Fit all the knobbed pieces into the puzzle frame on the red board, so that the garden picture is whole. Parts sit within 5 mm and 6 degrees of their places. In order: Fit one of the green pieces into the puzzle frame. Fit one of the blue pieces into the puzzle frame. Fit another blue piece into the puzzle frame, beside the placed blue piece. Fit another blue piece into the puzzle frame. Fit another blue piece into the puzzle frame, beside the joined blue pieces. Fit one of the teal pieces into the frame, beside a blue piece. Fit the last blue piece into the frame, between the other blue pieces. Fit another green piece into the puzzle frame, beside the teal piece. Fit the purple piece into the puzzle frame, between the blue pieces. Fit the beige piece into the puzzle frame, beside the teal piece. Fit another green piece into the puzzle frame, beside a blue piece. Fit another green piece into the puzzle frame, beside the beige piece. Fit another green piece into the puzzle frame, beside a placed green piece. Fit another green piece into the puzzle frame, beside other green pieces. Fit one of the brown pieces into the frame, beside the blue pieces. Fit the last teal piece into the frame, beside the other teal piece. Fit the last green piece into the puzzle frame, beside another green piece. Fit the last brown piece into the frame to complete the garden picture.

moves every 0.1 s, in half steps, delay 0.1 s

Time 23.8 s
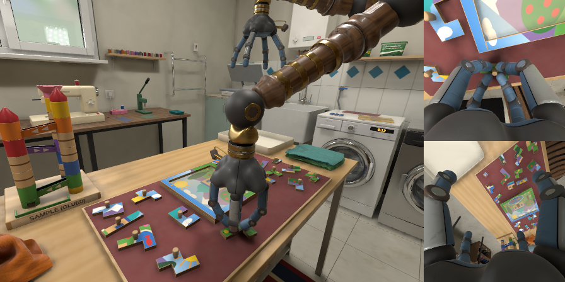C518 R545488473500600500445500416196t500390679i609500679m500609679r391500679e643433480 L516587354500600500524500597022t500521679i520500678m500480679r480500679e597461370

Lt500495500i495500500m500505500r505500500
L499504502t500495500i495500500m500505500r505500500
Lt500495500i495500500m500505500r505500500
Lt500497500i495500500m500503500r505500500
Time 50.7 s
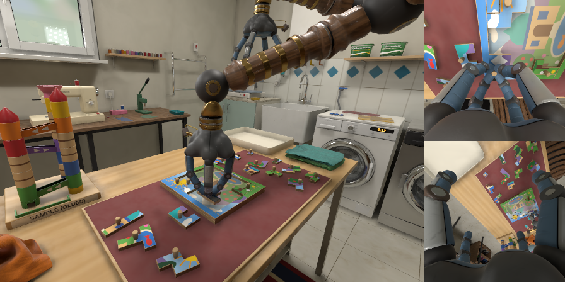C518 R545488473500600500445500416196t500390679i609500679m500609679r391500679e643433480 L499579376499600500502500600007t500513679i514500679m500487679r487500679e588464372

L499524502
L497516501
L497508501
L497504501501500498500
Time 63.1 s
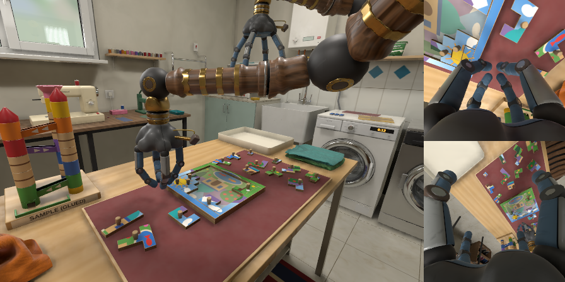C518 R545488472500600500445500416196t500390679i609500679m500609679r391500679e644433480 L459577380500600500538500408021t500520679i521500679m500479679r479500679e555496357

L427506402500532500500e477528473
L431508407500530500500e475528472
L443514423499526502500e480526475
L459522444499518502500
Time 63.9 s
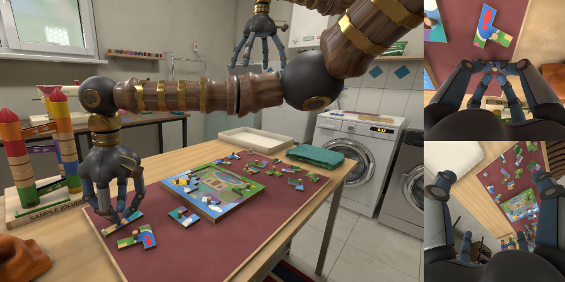C518 R545488473500600500445500416196t500390679i609500679m500609679r391500679e644433480 L442584355500600500511500401021t500520679i521500679m500479679r479500679e541504347

L497522501
L497514501
hold
hold
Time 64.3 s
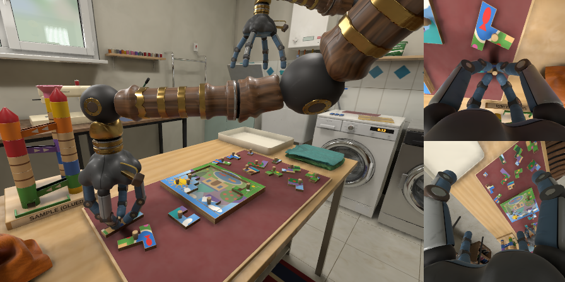C518 R545488473500600500445500416196t500390679i609500679m500609679r391500679e644433480 L442587355500600500511500401021t500520679i521500679m500479679r479500679e541505346

hold
L496506500t500495500i495500500m500505500r505500500
hold
L496506500t500495500i494500500m500505500r505500500
Lt500495500i494500500m500506500r505500500
Lt500495500i494500500m500506500r505500500
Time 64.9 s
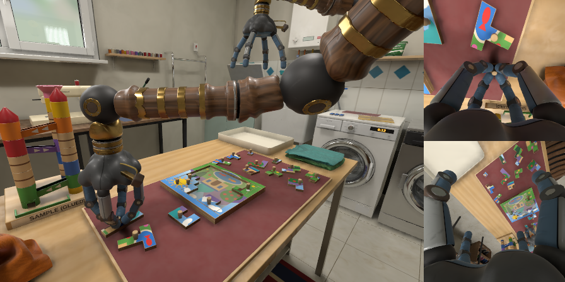C518 R545488473500600500445500416196t500390679i609500679m500609679r391500679e644433480 L442587355500600500511500401012t500515679i516500679m500484679r483500679e541505346

Lt500501500i498500499m500501499r506500500
L496504500t500497498i493500496m500507496r506500497
L496498500t500492495i488500492m500512492r511500492
L497482501e527494513
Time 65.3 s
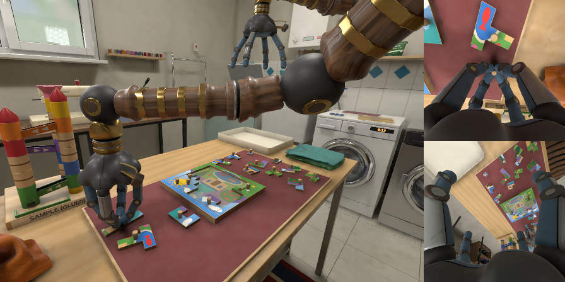C518 R545488473500600500445500416196t500390679i609500679m500609679r391500679e644433480 L442587355500600500511500401009t500514679i514500680m500486679r486500680e541505346

L498466503m500511494
L501458505498494499500i489500494r510500494
L507458511498482499500
L522468526500462500500
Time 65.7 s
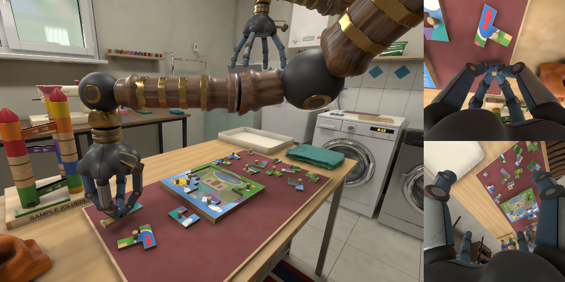C518 R545488473500600500445500416196t500390679i609500679m500609679r391500679e644433480 L442578356500600500515500401008t500513679i514500679m500486679r486500678e543501350

L537486540500442500500t500492496i487500493m501512494r511500494e561472538
L548498549498426499500t500491495i486500492m501513493r513500493e568464542
L553502556499416497500t500490494i485500491m501515491r514500492e572462539
L553504556501414498500e573462538
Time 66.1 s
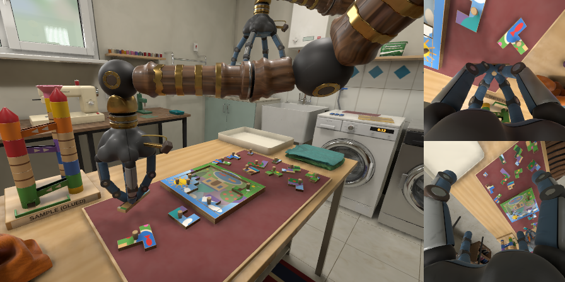C518 R545488473500600500445500416196t500390679i609500679m500609679r391500679e644433480 L452574365499600500559501419007t500513679i513500679m500486679r486500678e553494358

L553504556500414500500e572460535
L554504554498414499500e572458532
L554504554499416497500e569456528
L551504555501418498500e568456526
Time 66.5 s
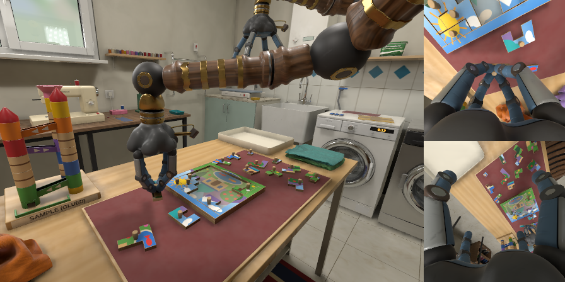C518 R545488473500600500445500416196t500390679i609500679m500609679r391500679e644433480 L463574376499600500594501465007t500513678i513500679m500486679r486500678e561487363

L551504555500418500500e568456523
L552504553498418499500e565458519
L551502555500420500500e561458519
L550504554500420500500
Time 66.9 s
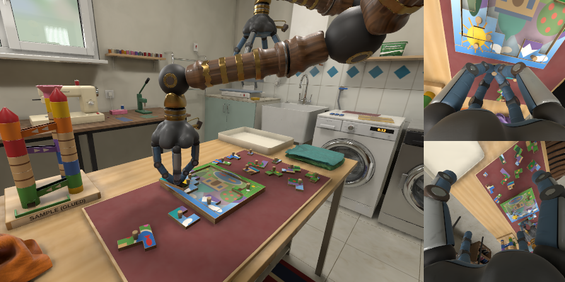C518 R545488473500600500445500416196t500390679i609500679m500609679r391500679e644433480 L476574388500600500596500528007t500513678i513500679m500486679r486500678e570479368

L549504551501420498500
L549502551501422498500
L549504551500424500500e554448515
L549504551500424500500e552446514
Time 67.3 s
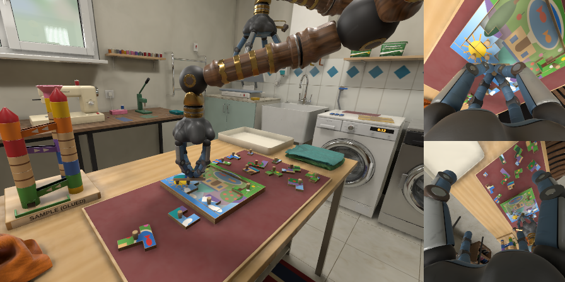C518 R545488473500600500445500416196t500390679i609500679m500609679r391500679e643433480 L487574400500600500563500578007t500513678i513500679m500486679r486500678e577472371

L545506549500428500500e549458507
L537512540500438500500e546476501
L527518529500454500500
L513524517501474498500
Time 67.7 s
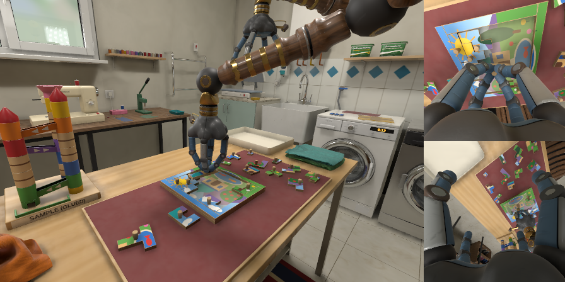C518 R545488473500600500445500416196t500390679i609500679m500609679r391500679e643433480 L498575410499600500514500599007t500513678i513500679m500486679r486500678e581465373

L502526508
L497526501500498500500
L497522501
L497514501
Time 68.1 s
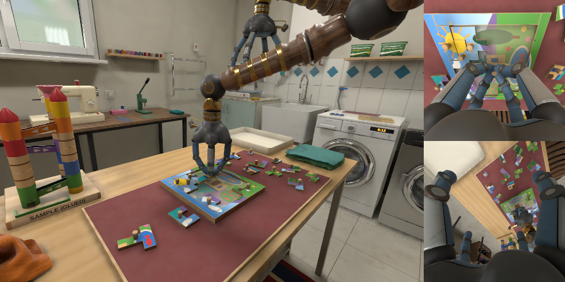C518 R545488473500600500445500416196t500390679i609500679m500609679r391500679e643433480 L500580412500600500502500600007t500513678i513500679m500486679r486500678e581467372

L497508501
hold
hold
hold
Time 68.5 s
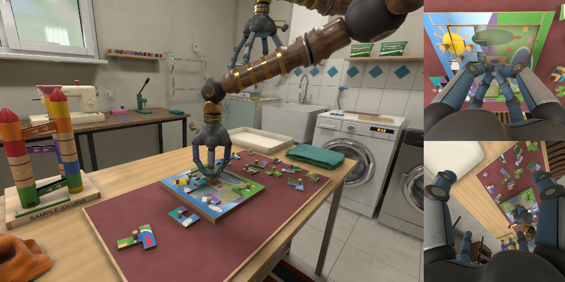C518 R545488473500600500445500416196t500390679i609500679m500609679r391500679e643433480 L500582412500600500502500600007t500513678i513500679m500486679r486500678e580468372

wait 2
L496504502
L495504504500498500500
hold
L496506502
L497508501
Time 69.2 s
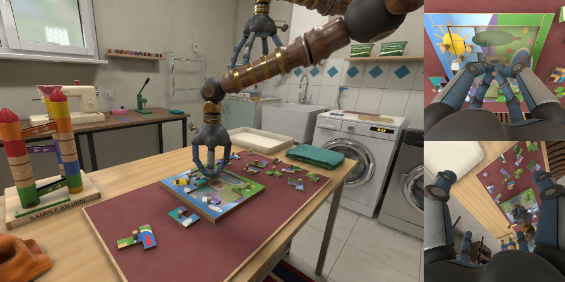C518 R545488473500600500445500416196t500390679i609500679m500609679r391500679e643433480 L500582412500600500501500600007t500513678i513500679m500486679r486500678e580468372

L497510501
L496510502
L495512501i485501491m501514492
L495514501
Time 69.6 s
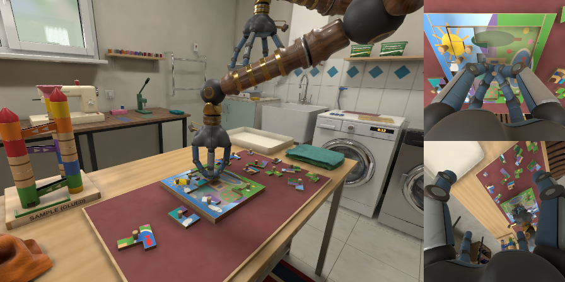C518 R545488473500600500445500416196t500390679i609500679m500609679r391500679e643433480 L500583412500600500501500600007t500513678i513500679m500486679r486500678e580469371

L496514500
L496510500
hold
L495506501
hold
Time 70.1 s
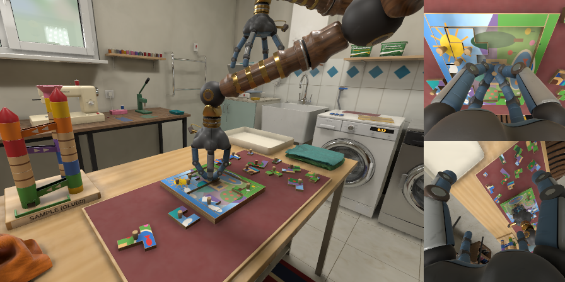C518 R545488473500600500445500416196t500390679i609500679m500609679r391500679e643433480 L500585412500600500501500600008t500513678i514500679m500486679r486500679e579470371

hold
Lt500493496i490500495m501509495r509500495
L497504501t500498499i498500499m500502499r502500499
Lt500501500i501500500m500499500r499500500
Lt500501500i501500500m500499500r499500500
Lt500502500i502500500m500498500r498500500
L496504500t500502500i502500500m500498500r498500500
L496496500t500506500i506500500m500495500r495500500
L497488501t500505500i505500500
L497478501
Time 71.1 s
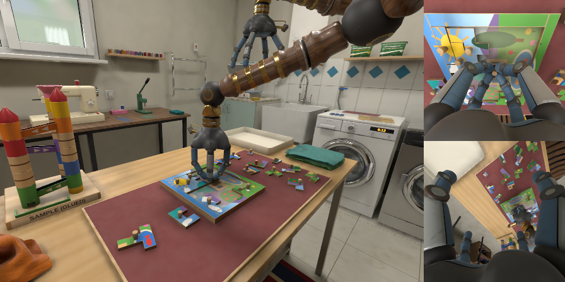C518 R545488473500600500445500416196t500390679i609500679m500609679r391500679e643433480 L499584412500600500501500600018t500519679i518500679m500482679r482500679e579469371

L494474494e535468507
L486476476
L477484452500498500500
L466494423
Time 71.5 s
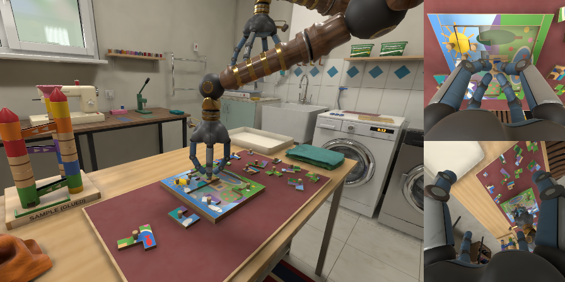C518 R545488473500600500445500416196t500390679i609500679m500609679r391500679e643433480 L498578410500600500501500600022t500521679i521500679m500479679r479500679e581466372

L458500404500498500500e521492500
L454504392499496497500
L453504390
L454506392498498499500
